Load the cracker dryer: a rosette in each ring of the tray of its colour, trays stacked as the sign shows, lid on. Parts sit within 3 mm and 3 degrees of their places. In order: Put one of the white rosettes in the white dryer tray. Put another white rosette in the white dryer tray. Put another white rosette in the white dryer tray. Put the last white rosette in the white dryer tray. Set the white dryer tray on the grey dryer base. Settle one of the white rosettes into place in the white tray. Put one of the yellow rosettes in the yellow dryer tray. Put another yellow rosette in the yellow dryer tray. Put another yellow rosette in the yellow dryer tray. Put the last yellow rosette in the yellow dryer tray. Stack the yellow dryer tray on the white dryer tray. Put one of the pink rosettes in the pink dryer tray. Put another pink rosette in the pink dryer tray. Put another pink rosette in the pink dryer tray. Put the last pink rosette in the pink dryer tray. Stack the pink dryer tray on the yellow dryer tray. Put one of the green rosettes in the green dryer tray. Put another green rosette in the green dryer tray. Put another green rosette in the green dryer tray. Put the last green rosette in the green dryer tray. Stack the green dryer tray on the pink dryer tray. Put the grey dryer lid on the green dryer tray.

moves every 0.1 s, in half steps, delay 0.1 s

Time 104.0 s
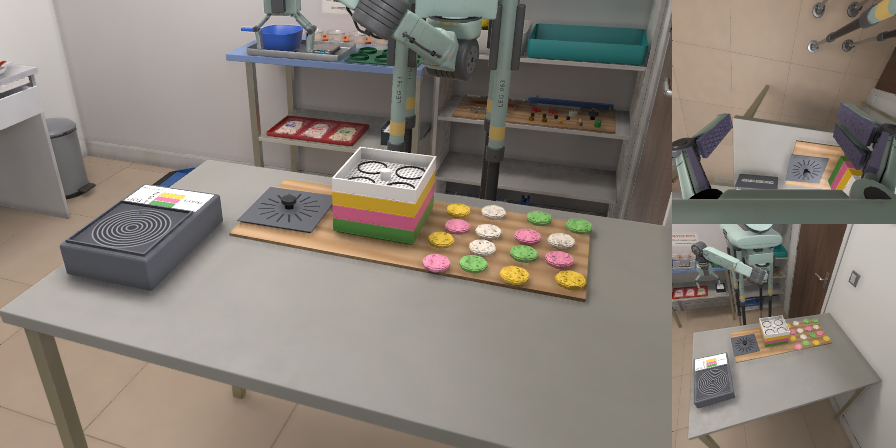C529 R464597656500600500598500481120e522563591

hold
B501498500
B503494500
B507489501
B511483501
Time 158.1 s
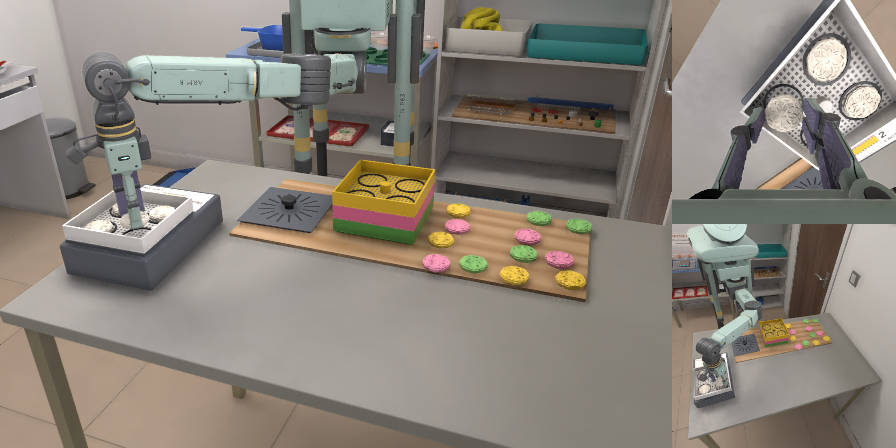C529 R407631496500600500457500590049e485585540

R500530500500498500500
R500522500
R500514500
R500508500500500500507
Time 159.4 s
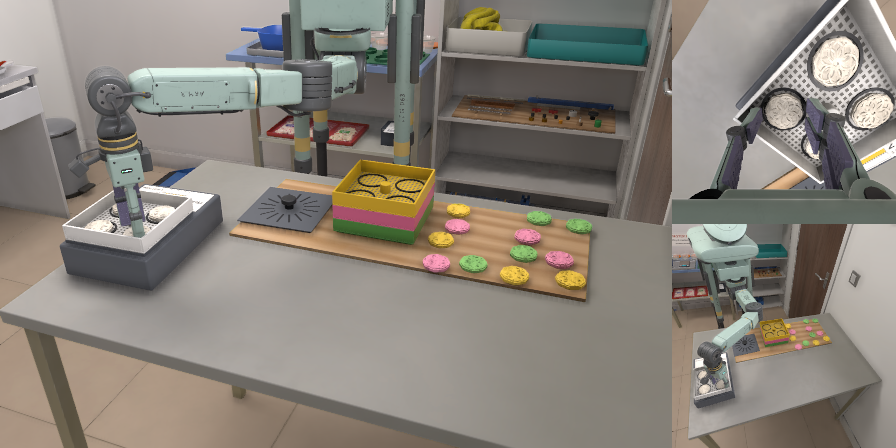C529 R407634496500600500455500589056e485586540

R551432498500508500500
R583448495500516500500e571482494
R603470493500522500500
R613486492500526500500
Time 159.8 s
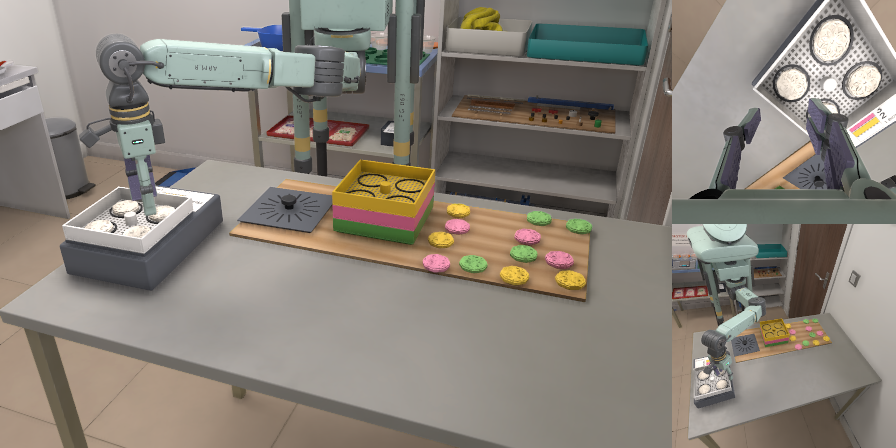C529 R417621496500600500461500592060e493580540

R615496493502528499500
R613500492502530499500
R611506494502530499500
R614508494502528499500
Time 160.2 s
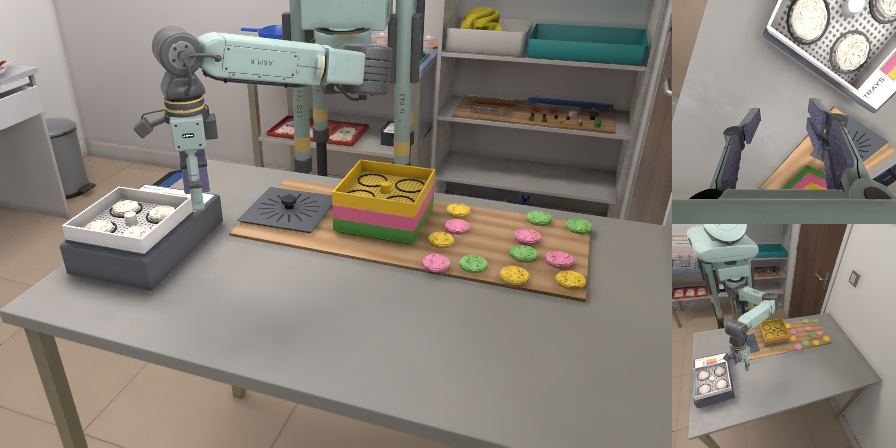C529 R444620494500600499483501598060e520580542

R614510494502528499500e591492529
R608512494502528499500e585490534
R611516494502528499500e580500534
R611522494502528499500e577514534
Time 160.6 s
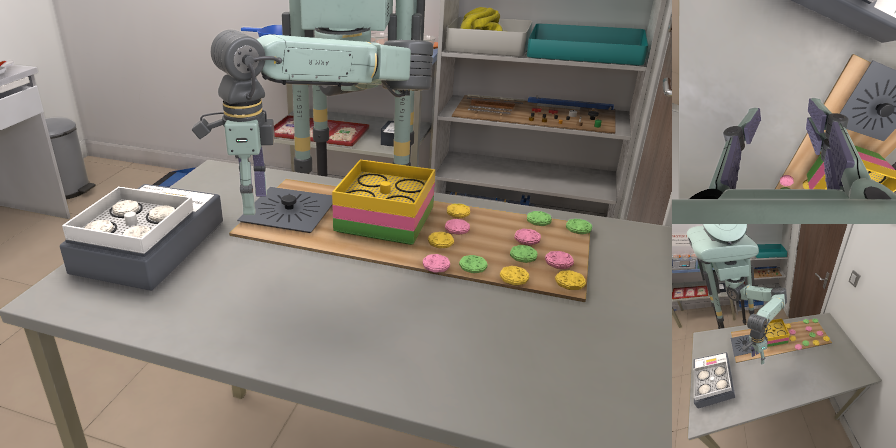C529 R465621493500600499501501600060e535579547

R613524492500528500500e574522534
R610522492500528500500
R610524492502528499500
R611526494502528499500
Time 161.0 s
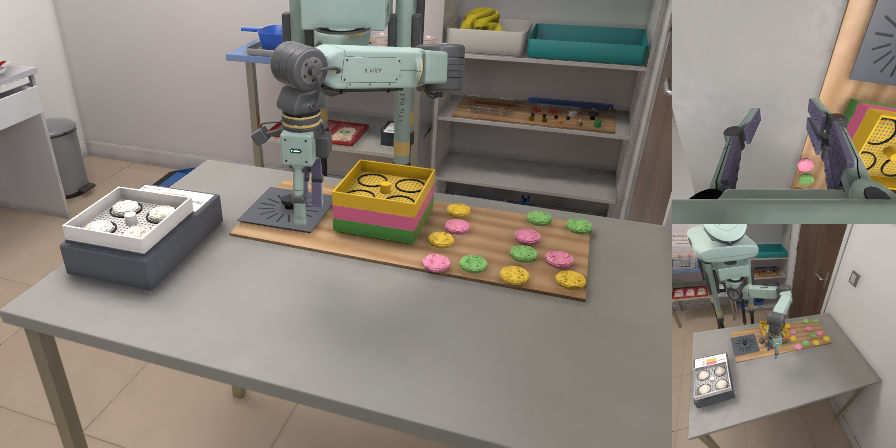C529 R488626491500600499522501598060e551583554

R608524494500528500500
R610524495500528500500
R608524494502528499500
R610524492500528497496
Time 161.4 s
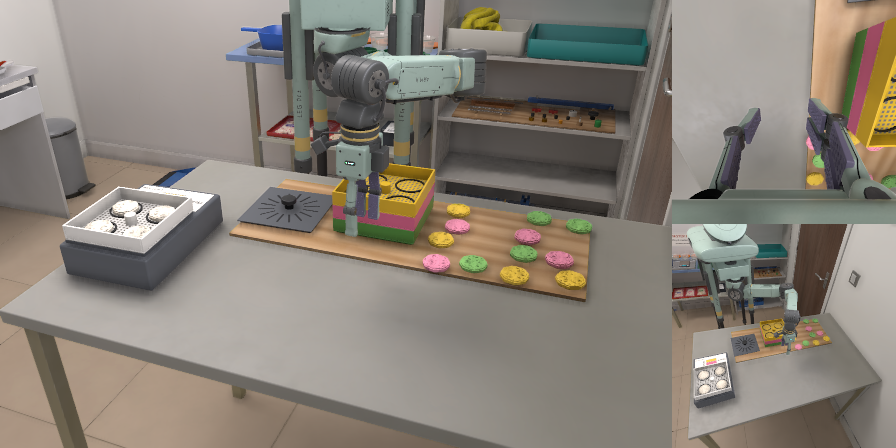C529 R512631490499600500542500591060e563588563

R611524494499530498500
R612524495500530500500
R608524494500528500500
R610526492499528498500
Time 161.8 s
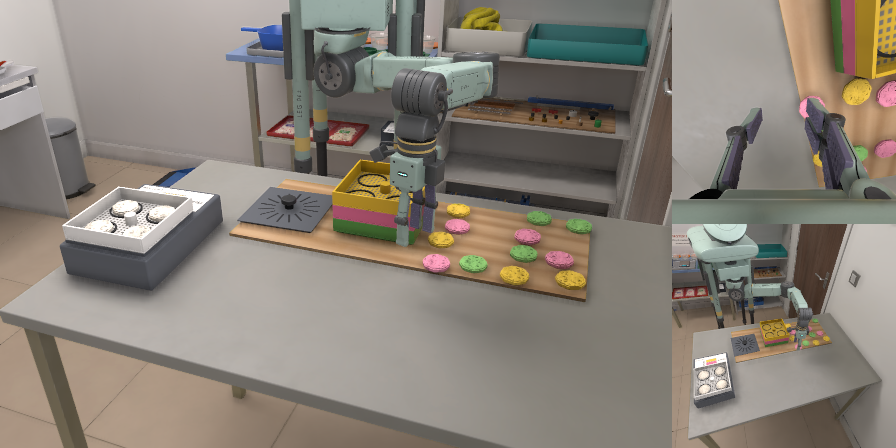C529 R535636489500600500560500580056e571592570

R608524494499528498500
R607524495502528499500
R608526494502528499500
R600526493499528498500
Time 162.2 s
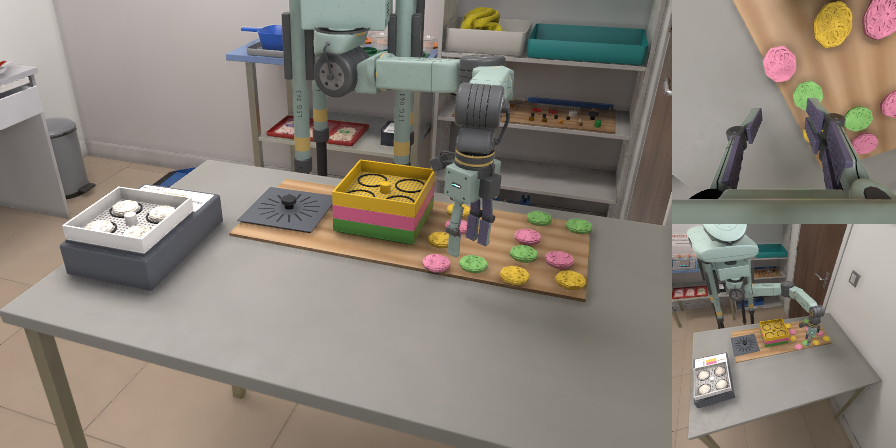C529 R562643487500600501577500564056e575595575

R585528495499526498500
R563526496499524498504
R534524497499518498500
R513520500499512498500
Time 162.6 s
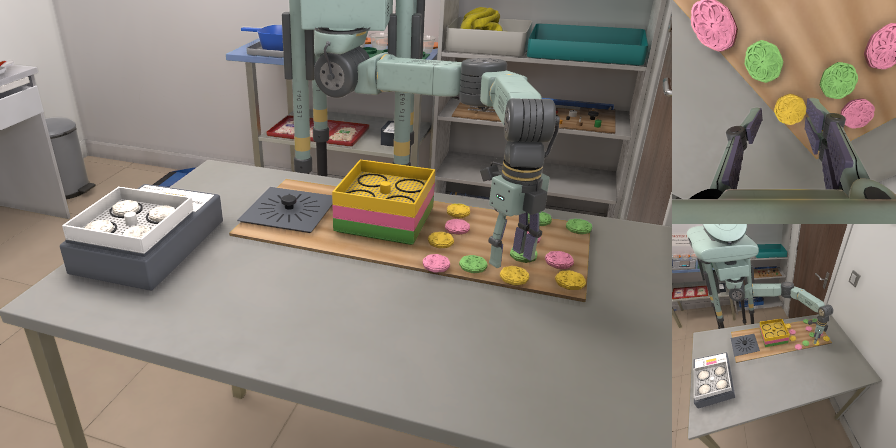C529 R578648486500600500587500549056e576598576

R502512499
R500506500
R499502498500500500500
hold
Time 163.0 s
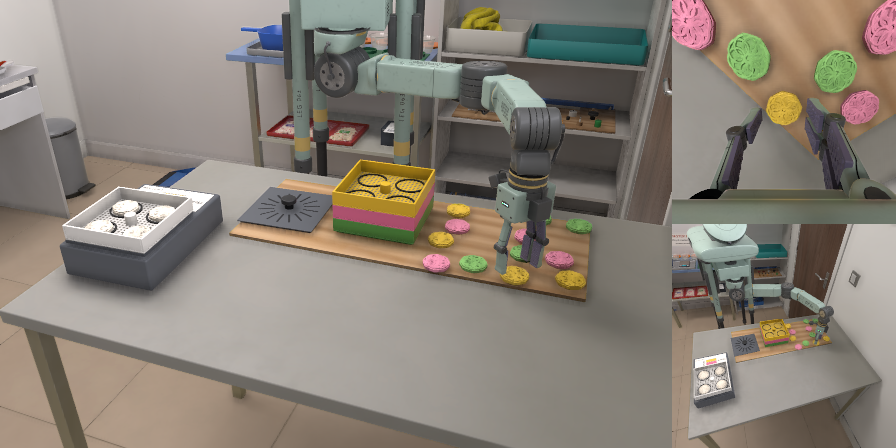C529 R579651486500600500589500545058e576599576

hold
hold
R500506500
R499514498
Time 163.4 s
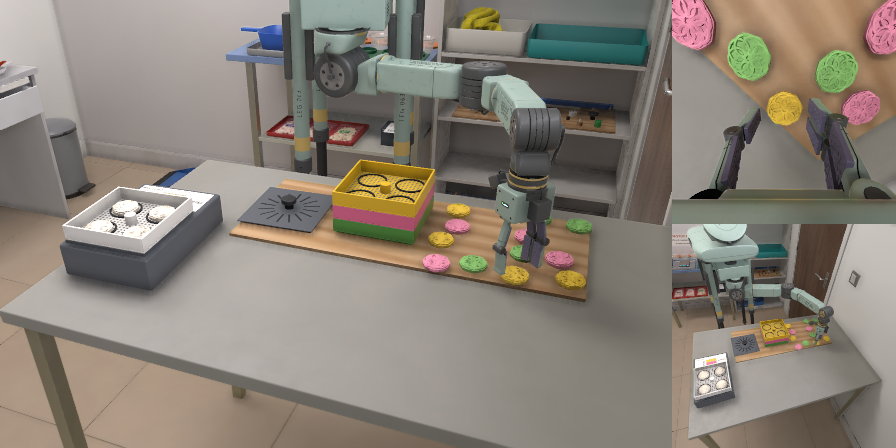C529 R579651486500600500589500545060e576599576

R499520498
R500518500
R501512502
R500506500
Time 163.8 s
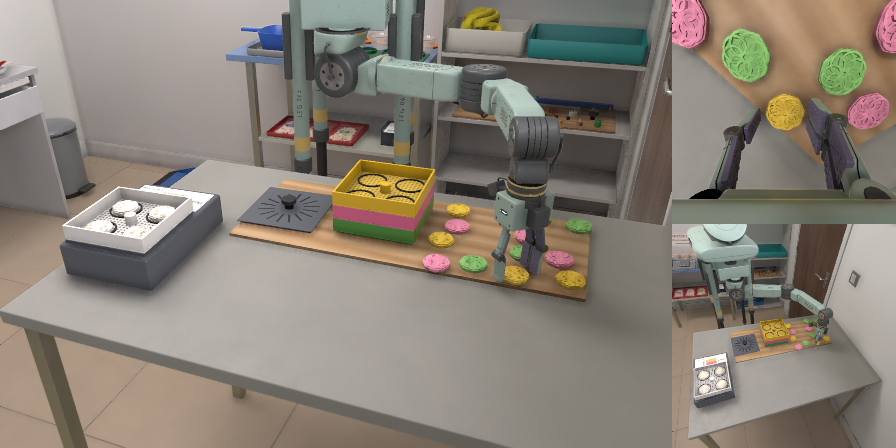C529 R579655486500600500589500545060e576601576

hold
R500502500500500500487
hold
R500500500
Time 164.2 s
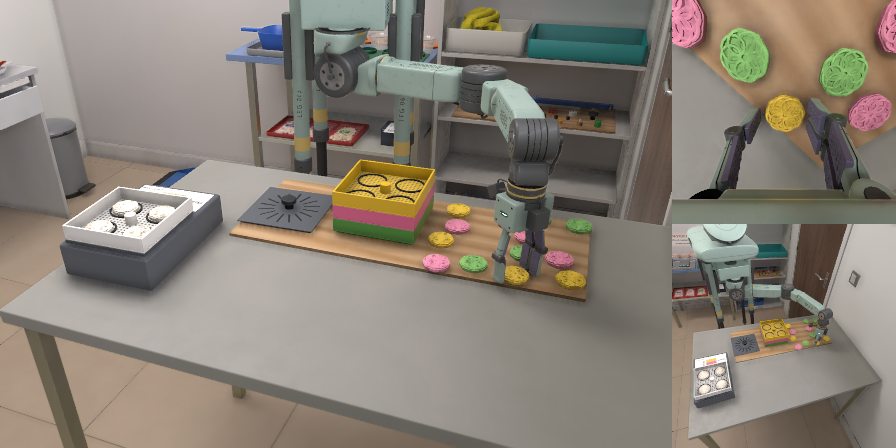C529 R579655486500600500589500545056e576601576

hold
R500498500
R500486500
R497474503
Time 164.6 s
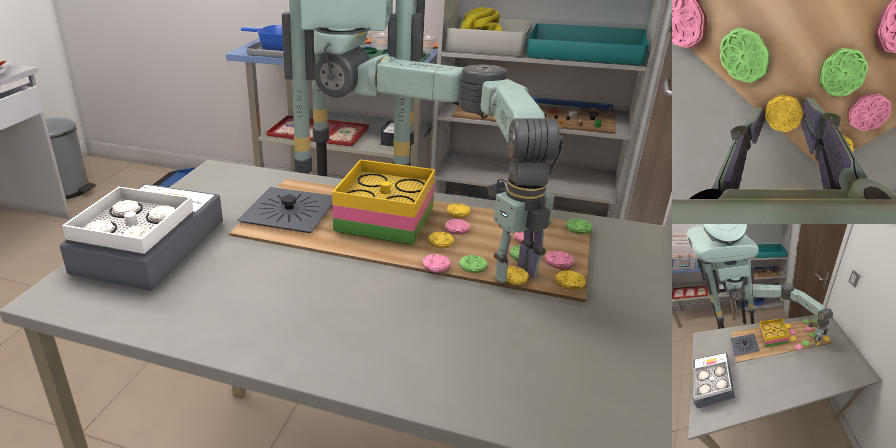C529 R579655486500600500589500545049e576601576

R479460516
R460452530
R443446538500502500500e518482532
R434446546e518486532
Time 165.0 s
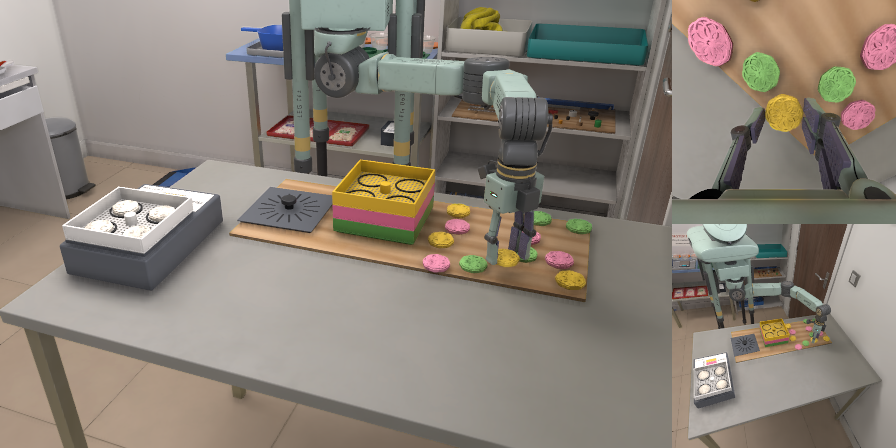C529 R571644491500600499589500545049e579596581

R430446550e514474528
R428448552e510450533
R427452553501502502500e508452530
R424456555e505462524
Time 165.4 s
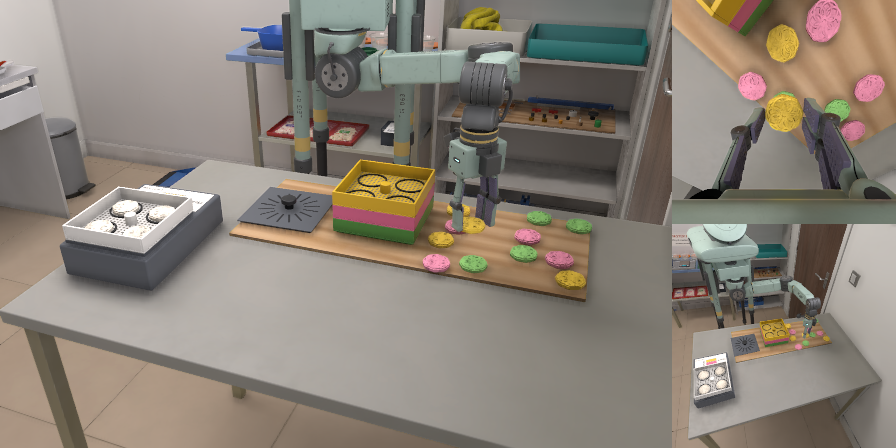C529 R556634502501600499590500544049e582588588

R421462555
R419466557
R418474558501502502500
R418482558
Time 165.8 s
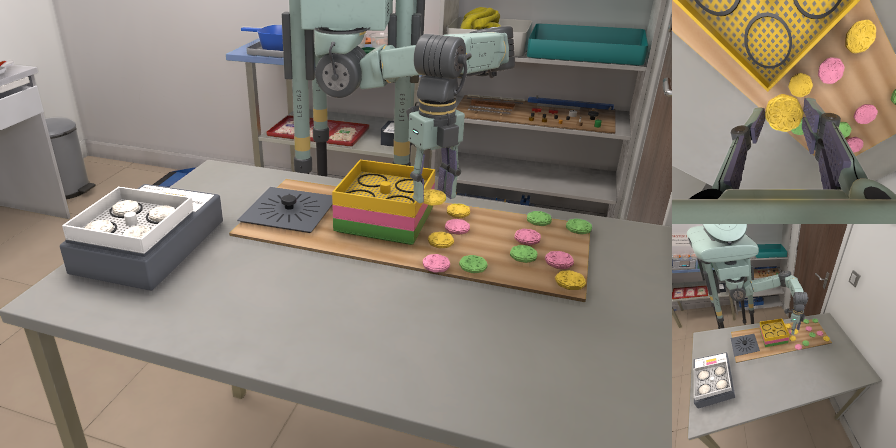C529 R539627514501600499590500543049e582583592

R416488559
R415494558
R414500559501502502500
R415504558
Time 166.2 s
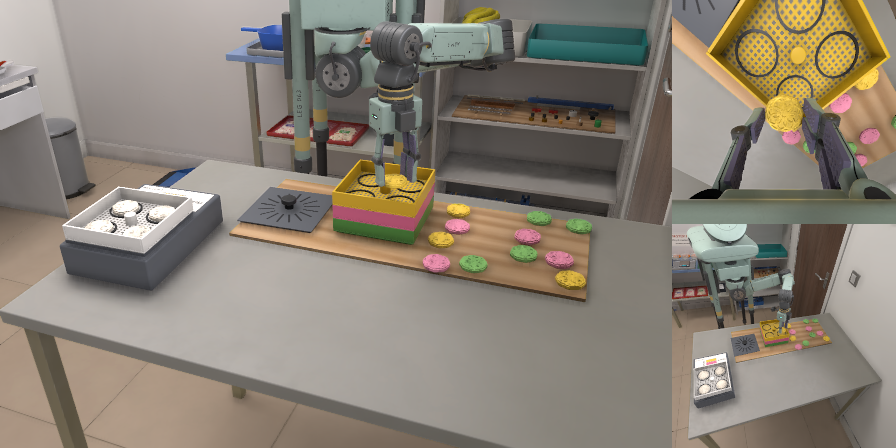C529 R524625525501600499590499543049e582581592

R430508550
R445512540
R469516522
R487518506
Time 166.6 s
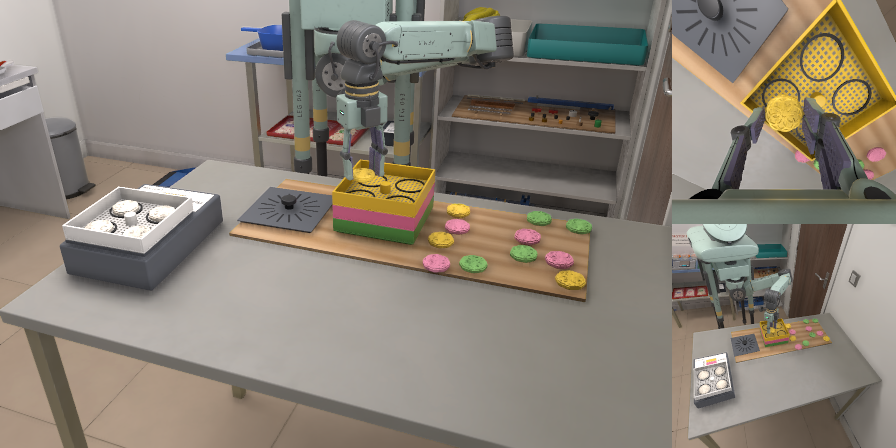C529 R510627535501600500591499542049e580579590

R497512500
R500506500501502502500
hold
hold
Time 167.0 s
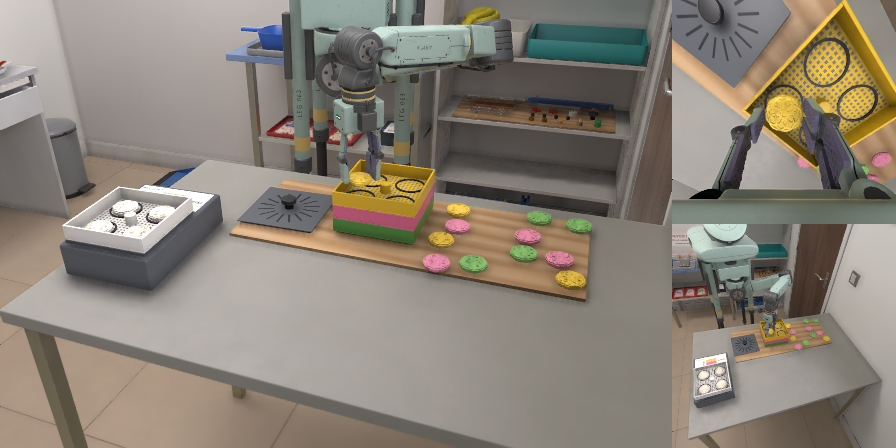C529 R510629535500600500591500541049e581580590

hold
R502516499
R502530499
R502538499
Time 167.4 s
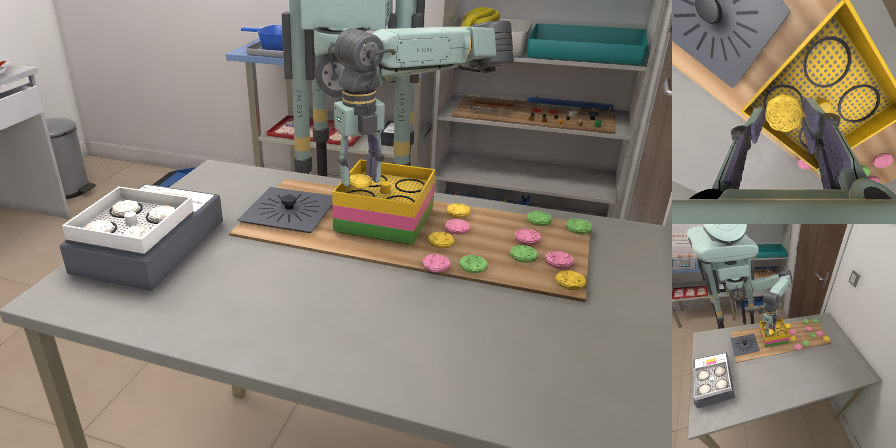C529 R510632535500600500591500541049e581582589

R500536500
R500526500
R500514500500500500507
hold
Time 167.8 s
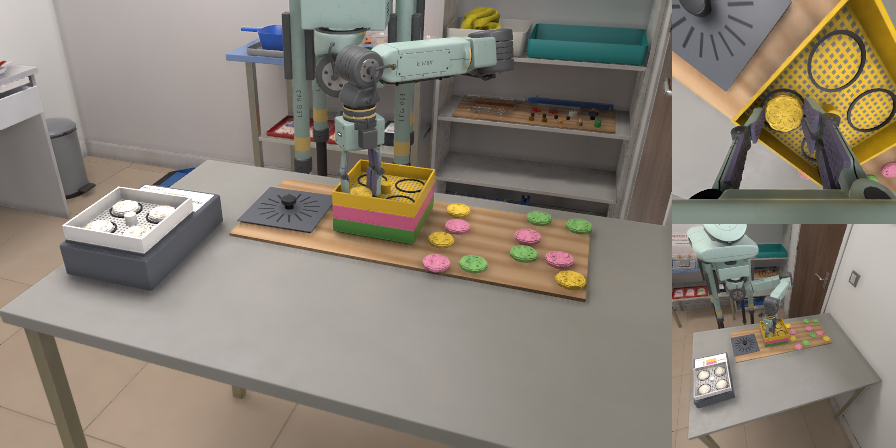C529 R510638535500600500591500541051e582585589

hold
hold
R500498500
R500488500
R501472502
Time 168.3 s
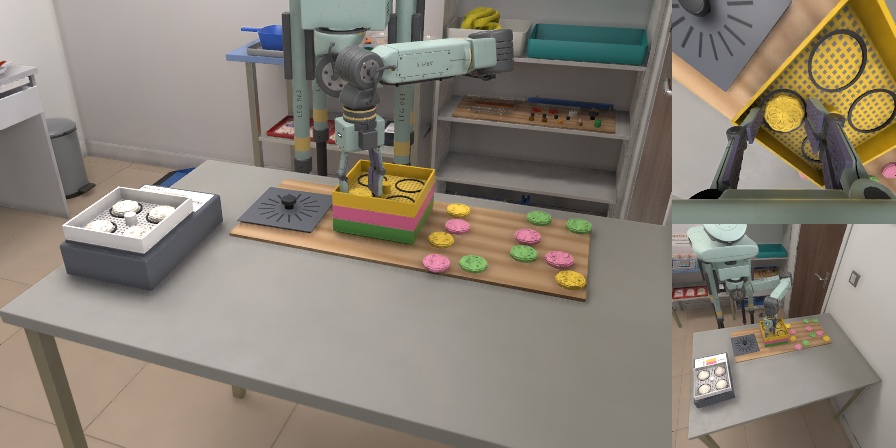C529 R510638535500600500591500541056e582584589

R504450502
R514436504500498500500
R540434510500490500500
R568446518500482500500
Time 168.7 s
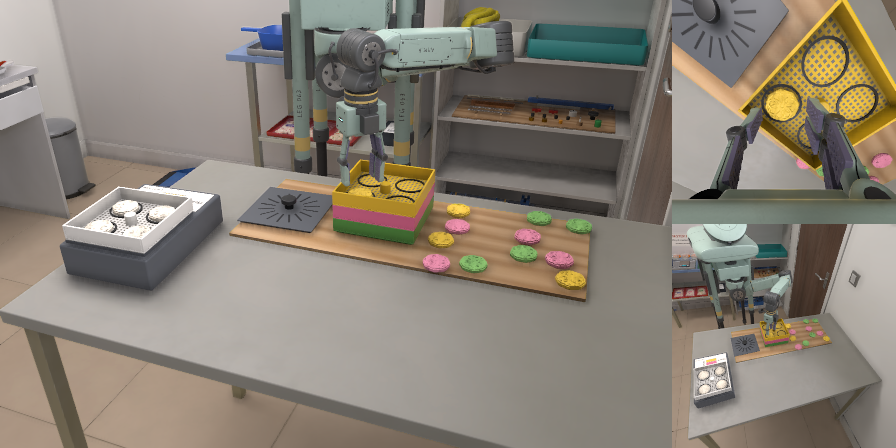C529 R512627536500600500590500543056e582579593

R588468522500474500500e524490580
R596486525500468500500
R596498525500468500500
R595508524502468499500e514494586
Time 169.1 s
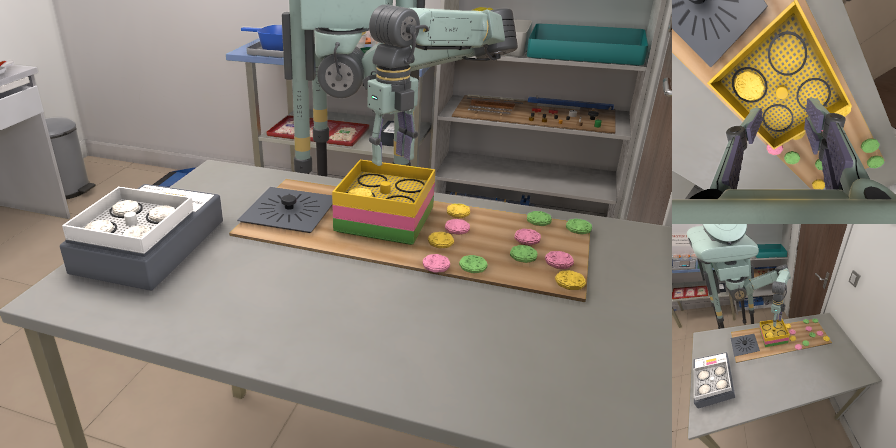C529 R528621540500600500582500557056e586579607

R596520525502468499500e505480588
R592530524502468499500e506496580
R585546522500466500500e507518566
R572562519500468500500
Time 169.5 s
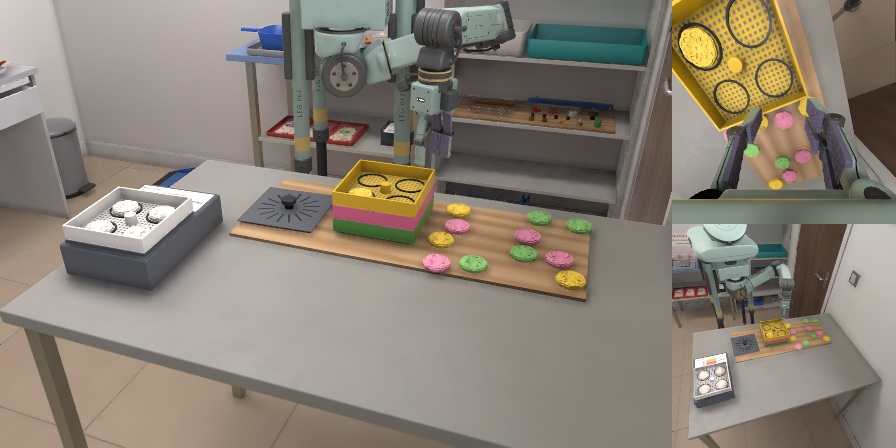C529 R548624545500600500566500575056e588578625

R561578516500468497500
R545584512500468497500
R528580508500468500500
R514566504500472500500
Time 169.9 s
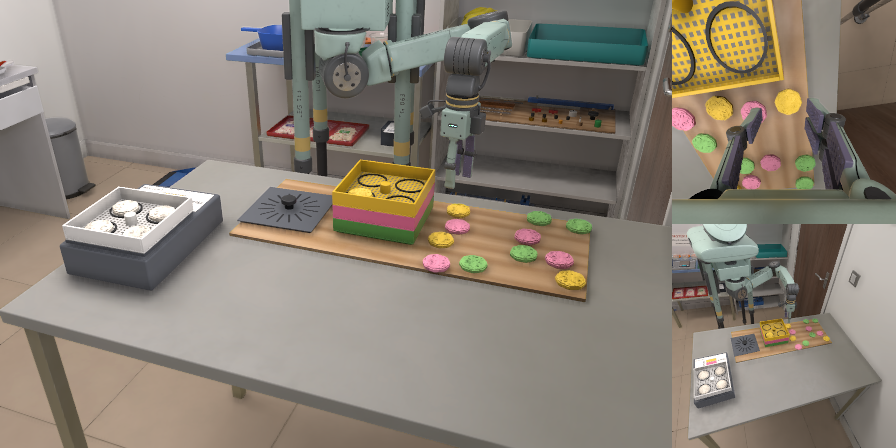C529 R562642549500600500544500590056e590587635

R505544503499480498500
R501524502499488498500
R500512500
hold
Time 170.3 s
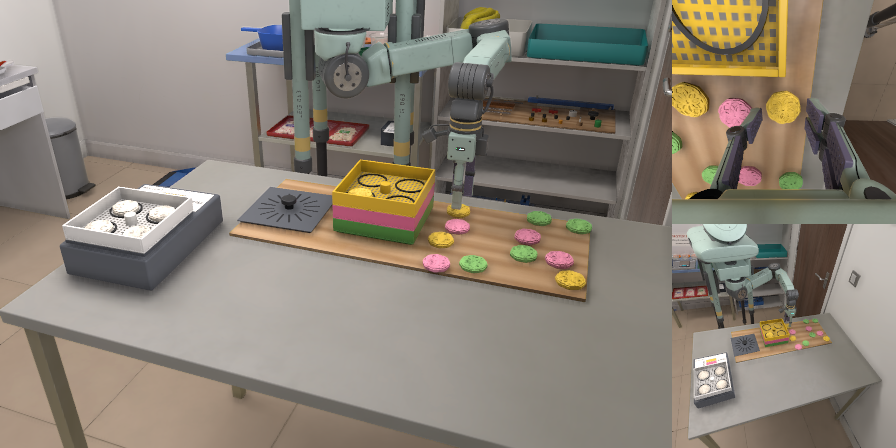C529 R564650549500600500531500595056e591590635

hold
R500500500
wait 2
R500508500
R502514499
